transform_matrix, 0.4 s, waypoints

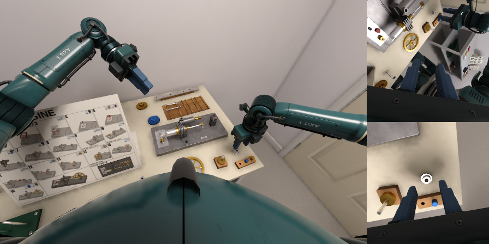R 403 -235 62, 0 -1 -100, 34 -94 1, 38. L 487 122 279, -39 -67 -64, -32 -55 77, 28. Base. Head 0 50. Camera 106 0 560, 64 0 -77, 0 -100 0
right matrix: 0.941 0.339 0.004 0.403 0.339 -0.941 -0.011 -0.235 0.000 0.012 -1.000 0.062; gripper: 0.038
left matrix: 0.862 -0.323 -0.391 0.487 -0.507 -0.548 -0.665 0.122 0.000 0.772 -0.636 0.279; gripper: 0.028
base: 0.000 0.000 0.000
head: 0.001 0.874

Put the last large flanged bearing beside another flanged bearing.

right matrix: 0.941 0.339 0.002 0.401 0.339 -0.941 -0.003 -0.233 0.001 0.003 -1.000 0.018
left matrix: 0.862 -0.323 -0.392 0.487 -0.508 -0.548 -0.665 0.122 0.000 0.771 -0.636 0.279
